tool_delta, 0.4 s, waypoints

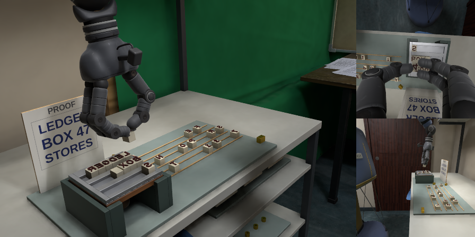R -111 257 597, 14 99 -7, -70 5 -71, 9, tips 0 -17 159, 15 14 160, -15 14 161. Base. Camera 421, -2 37 93, 100 5 0

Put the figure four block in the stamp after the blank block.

R499561531500503500491t500504498i500497499m500496498 B500500500
